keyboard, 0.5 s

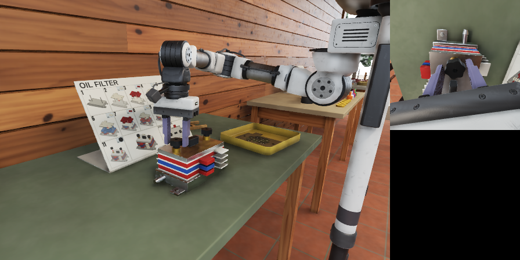R -47 221 631, 0 100 0, -93 0 36, 43. Base. Camera 346, 0 29 96, 100 -2 0

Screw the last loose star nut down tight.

> q63
